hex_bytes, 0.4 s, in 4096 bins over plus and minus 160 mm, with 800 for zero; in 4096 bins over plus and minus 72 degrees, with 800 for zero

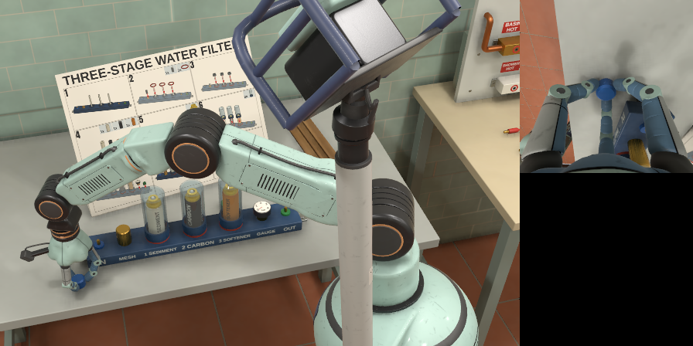R -406 1247 1074, 1 100 0, 12 0 99, 24, tips 0 -20 147, 17 10 147, -17 11 147. Base. Camera 1266, 0 65 76, 100 -1 0

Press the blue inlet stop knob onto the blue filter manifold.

7FE8067BB8008007EAF0D8008227EE7D87E67E782B7EA7E7800800800
